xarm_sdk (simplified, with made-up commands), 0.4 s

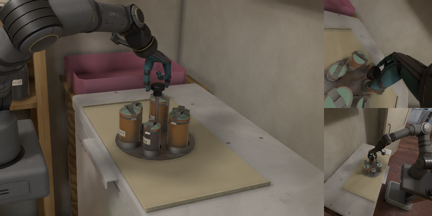R 499 58 177, 0 -1 -100, 98 22 -1, 32, tips 12 9 105, 13 70 105, 5 37 62. Base. Camera 70 -927 562, 38 84 -39, 92 -39 5
arm.set_servo_cartesian([498.5, 58.1, 177.1, -179.7, 0.7, 102.7])
arm.set_gripper_position(335)
arm.move_thumb(12.2, 8.9, 104.8)
arm.move_index(12.6, 69.6, 105.4)
arm.move_middle(5.4, 36.9, 62.0)
base.move(0.0, 0.0, 0.0)

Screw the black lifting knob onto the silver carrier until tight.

arm.set_servo_cartesian([499.9, 56.2, 176.7, -179.6, 0.1, 155.5])
arm.set_gripper_position(333)
arm.move_thumb(12.3, 9.0, 104.8)
arm.move_index(12.6, 69.5, 105.4)
arm.move_middle(5.4, 36.9, 62.1)
base.move(0.0, -0.1, 0.0)
